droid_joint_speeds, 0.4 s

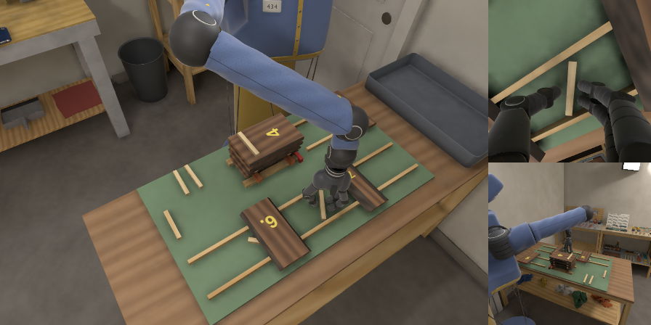R joints 104 13 -118 93 -65 12 89, 785 21 37, 0 -1 -100, 18 98 -1, 29, tips 0 -26 176, 15 24 178, -15 26 178. Torso joints 706. Base. Camera 1326 -326 1032, -59 9 -80, 14 99 1

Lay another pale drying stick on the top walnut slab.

[-0.01, 0.00, 0.00, 0.00, 0.00, -0.01, 0.00, 0.89, 0.000, 0.012, 0.000, 0.000, -0.011, 0.000, 0.000, -0.012, 0.000, 0.000, 0.000, 0.000, 0.000]
